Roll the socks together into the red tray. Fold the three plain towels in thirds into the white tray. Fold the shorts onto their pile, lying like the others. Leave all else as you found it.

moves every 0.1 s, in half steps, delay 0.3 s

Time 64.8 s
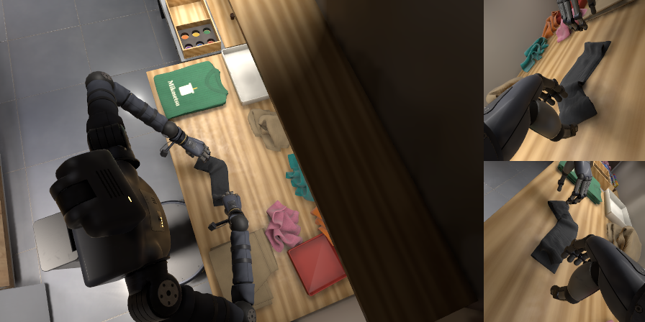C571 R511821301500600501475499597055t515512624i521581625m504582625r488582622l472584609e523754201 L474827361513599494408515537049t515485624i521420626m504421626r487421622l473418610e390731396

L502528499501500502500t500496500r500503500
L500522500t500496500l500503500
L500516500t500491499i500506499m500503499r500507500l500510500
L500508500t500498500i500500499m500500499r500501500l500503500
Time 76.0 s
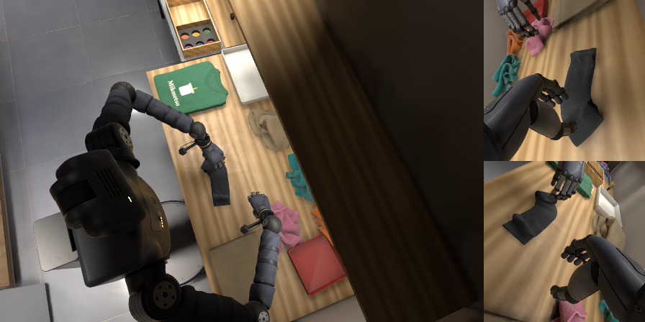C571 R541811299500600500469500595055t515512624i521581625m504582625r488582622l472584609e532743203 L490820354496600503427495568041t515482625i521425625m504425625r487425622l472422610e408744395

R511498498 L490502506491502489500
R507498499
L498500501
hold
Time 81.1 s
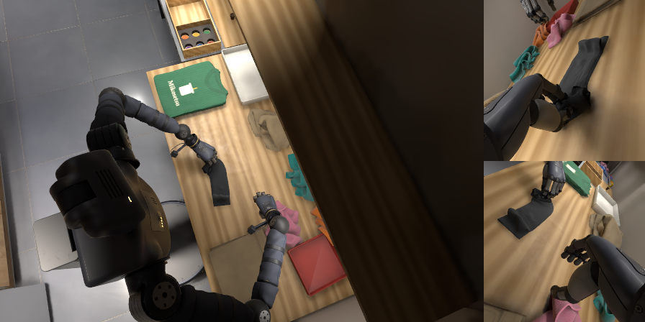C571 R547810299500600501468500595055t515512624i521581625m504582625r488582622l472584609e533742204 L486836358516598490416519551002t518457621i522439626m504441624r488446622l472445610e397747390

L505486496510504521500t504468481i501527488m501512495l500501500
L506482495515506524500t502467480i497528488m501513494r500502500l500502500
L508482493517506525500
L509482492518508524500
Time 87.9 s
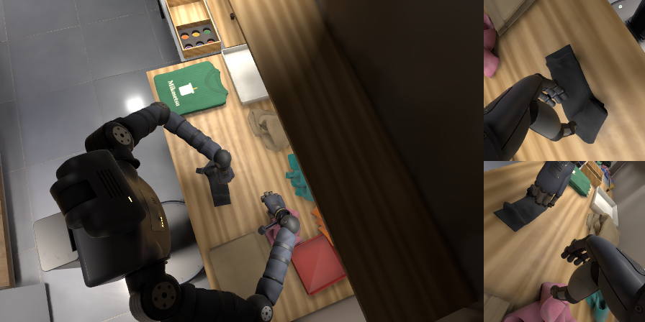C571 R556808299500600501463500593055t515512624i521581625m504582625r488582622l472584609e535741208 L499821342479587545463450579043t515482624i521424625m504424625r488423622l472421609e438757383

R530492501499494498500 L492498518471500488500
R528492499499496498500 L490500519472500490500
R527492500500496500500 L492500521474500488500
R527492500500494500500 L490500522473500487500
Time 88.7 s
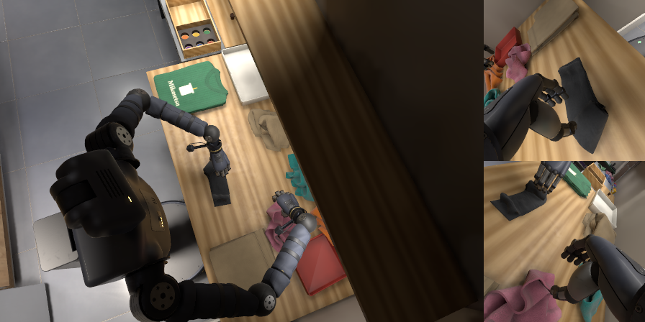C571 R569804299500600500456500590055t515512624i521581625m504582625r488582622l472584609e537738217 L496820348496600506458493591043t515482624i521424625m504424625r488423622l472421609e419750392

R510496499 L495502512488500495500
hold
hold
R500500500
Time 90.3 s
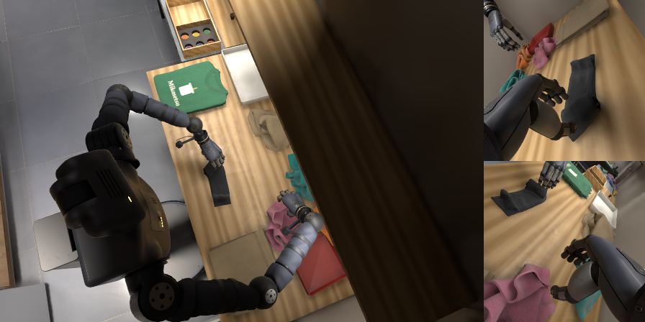C571 R573803299500600500453500588055t515512624i521581625m504582625r488582622l472584609e538737222 L491824355509599489433514573043t515482625i521424625m504424625r488423622l472422609e403745393

L497534500496500495500t501491499i500504500m500502500r500505500l500505500
L498532501496500493500t500498500i500502500m500503500r500502500l500502500
L498526501496500493500t500494500i500503500r500505500l500505500
L498518501496500495500t501487497i500508499m500505499r500505500l500505500
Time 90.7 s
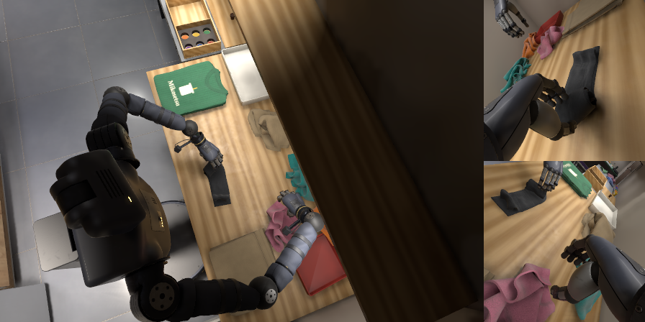C571 R573803299500600500453500588055t515512624i521581625m504582625r488582622l472584609e538737222 L489831356511599489425515565040t515480624i521425625m504425625r488425622l472423609e401747391

L500510500
Lt501493498m500504499r500504500l500504500
Lt500501501i500503500m500503500r500503500l500503500
Lt499504502i500501500r500503500l500503500
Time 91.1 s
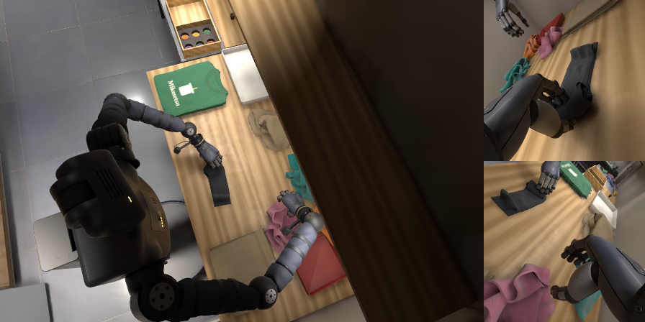C571 R573803299500600500453500588055t515512624i521581625m504582625r488582622l472584609e538737222 L489836356515598486426521564027t515472623i521430625m504429625r488431622l472429609e400752387

Lt499504502m500501501
Lt500503501m500501501r500502500l500502500
Lm500502500r500502500
Lt500502500r500502500l500502500
L497504500
Lm500501500l501500500
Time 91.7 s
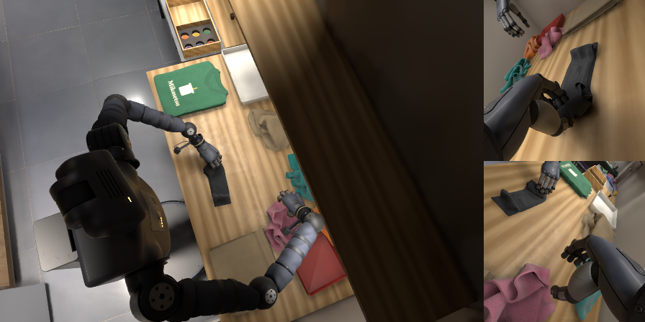C571 R573803299500600500453500588055t515512624i521581625m504582625r488582622l472584609e538737222 L490836356516598486426521564023t515471624i521433625m504432625r488437622l472435609e400752386

L500504500t500502500i500499500m500500501r500497500l500496500
L503504497t500502501i500500501r500494500l500494500
Lm500501500
L503502495t500499500i500499500r500502500l500503500
L503502495t501483496i500507498m500505499r500506500l500505500
L505504496t503468488i499515495m500509497l500505500
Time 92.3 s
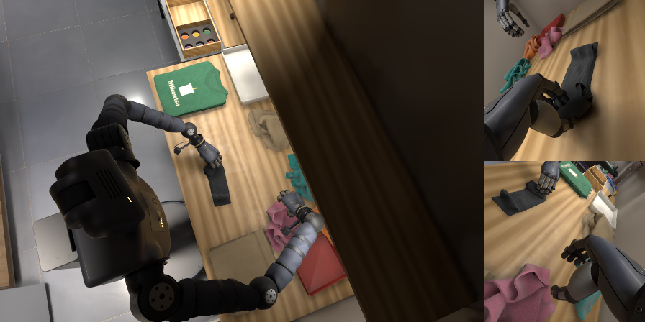C571 R573803299500600500453500588055t515512624i521581625m504582625r488582622l472584609e538737222 L490836356516598486426521564026t515474624i521433625m504433625r488433622l472431609e400753386

L505502496t505461481i499520493m500511496
L502502496i499519493m500511496r500502500l500502500
L502502496
L505504496t505471484i499520493m501511497r500503499l500502500
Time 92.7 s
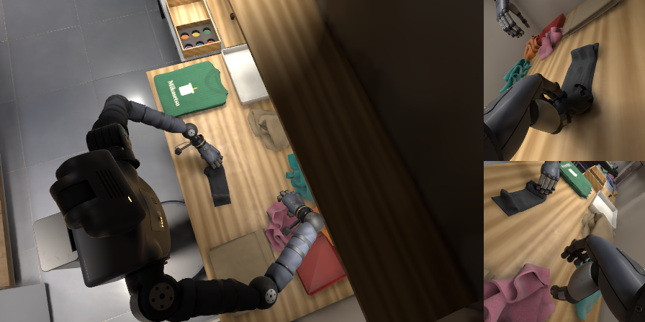C571 R573803299500600500453500588055t515512624i521581625m504582625r488582622l472584609e538737222 L491836355516598486426521564010t515462622i521437624m504436624r488437622l472435609e401753386

L505504496t505470483i499521492r500504499l500502500
L503502497m501512496l500503500
Lt505469483i500522492r500503500
Lr500503500
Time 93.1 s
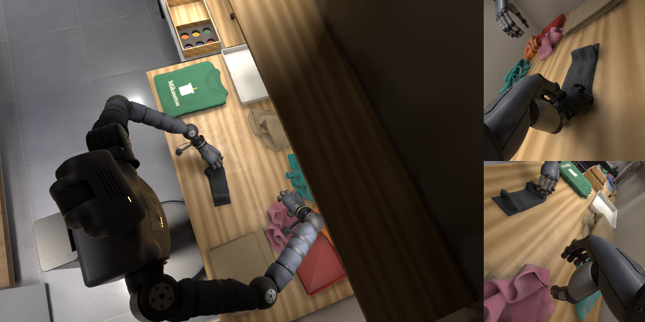C571 R573803299500600500453500588055t515512624i521581625m504582625r488582622l472584609e538737222 L492836354516598486426521564007t515459621i520437624m504438624r487439622l472438609e401753386

Lt505468482
Li498522491m500512495r500503499l501501500
Lt504467481
Ll500501500
Li500523491l500501500
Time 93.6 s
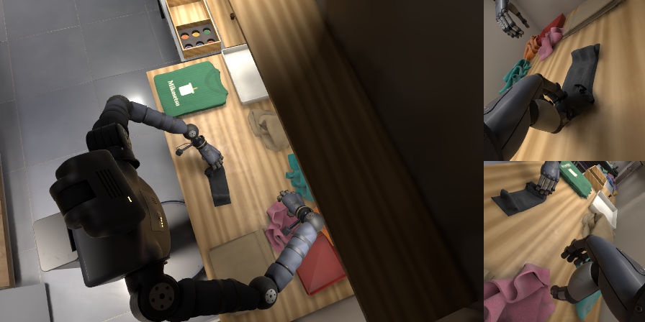C571 R573803299500600500453500588055t515512624i521581625m504582625r488582622l472584609e538737222 L492836354516598486426521564006t516460622i522438625m504439624r487441622l472440609e402753386

Lr501503500
L500502500501500502500
L502498499505502506500m501512495
L502492496509502511500t505466481r500503499l500501500
L502488496514504517500
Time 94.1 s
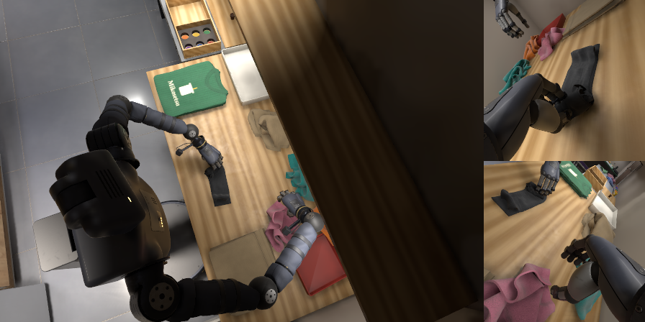C571 R573803299500600500453500588055t515512624i521581625m504582625r488582622l472584609e538737222 L492836354516598486426521564006t515460622i521438625m503439624r487442622l473442609e402753386

L503484495519506518500
L505482493520508520500i498524490m501513495
L505482490520508520500
L505484490520510520500r500503499
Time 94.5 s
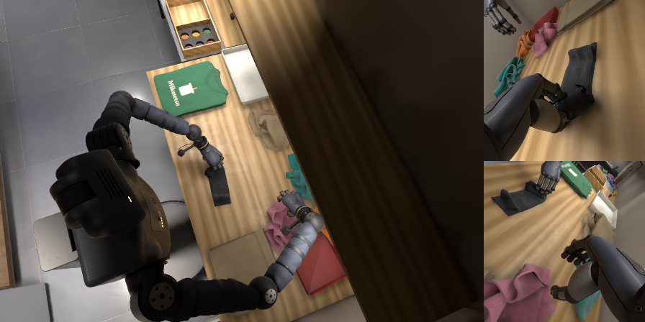C571 R573803299500600500453500588055t515512624i521581625m504582625r488582622l472584609e538737222 L492834353507600494427509567006t516460622i521438625m503440625r487442622l472443609e405751389

L506484489520512520500t505465480l500501500
L508486485521514518500
L511486482520516517500
L510486478520518517500t505465480
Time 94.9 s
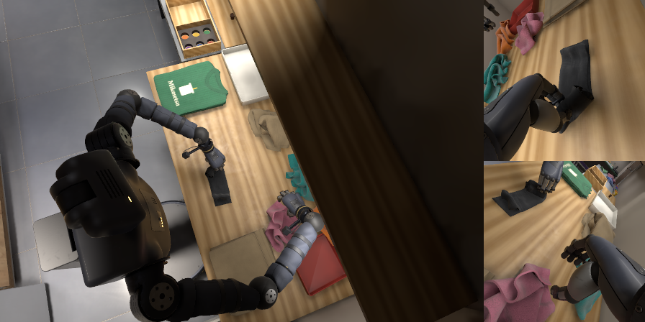C571 R573803299500600500453500588055t515512624i521581625m504582625r488582622l472584609e538737222 L492831352494600507431491571005t515460622i515438625m503441625r487444622l472443609e411750391

L510488478522520516500
L510494478520520514500
L510498478519520513500
L508500479521520511500
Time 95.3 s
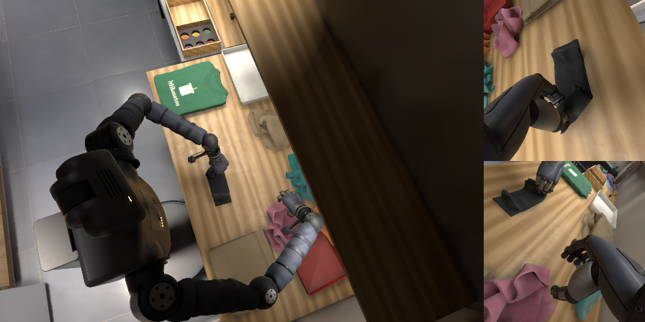C571 R573803299500600500453500588055t515512624i521581625m504582625r488582622l472584609e538737222 L494828349482595525444469577004t516459622i516438625m503441625r487444622l472444609e421753389

L508502479522520510500
L507506478522522510500
L507506478521522508500
L508508479521522508500
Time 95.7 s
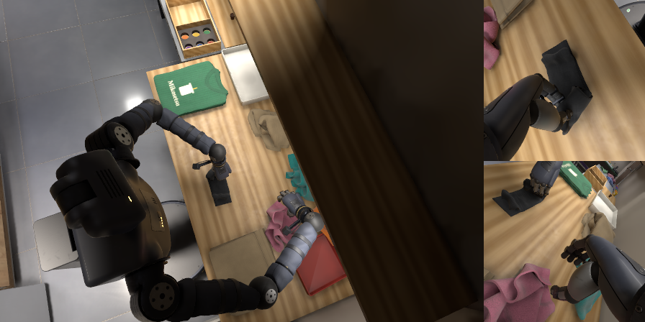C571 R573803299500600500453500588055t515512624i521581625m504582625r488582622l472584609e538737222 L496827345478588542459453578004t517459623i516438625m503442625r487445622l472444609e432757385

L507510481521522508500
L504510480522520507500
L504512483525518505500
L504512483528518505500
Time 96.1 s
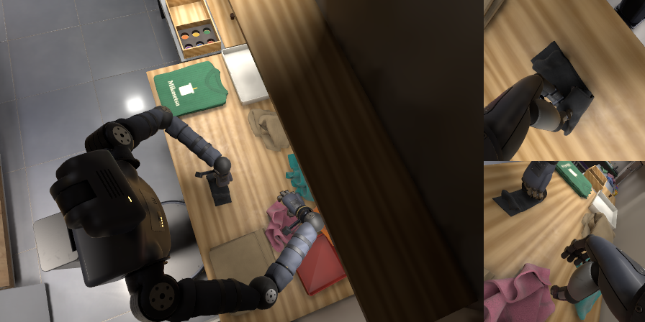C571 R573803299500600500453500588055t515512624i521581625m504582625r488582622l472584609e538737222 L498828341481579559476438575004t517459623i516438625m503442625r487445622l472444609e442759379

L504512483525516505500
L505512485520508504500
L507512486513502502500r500501500
L505508488
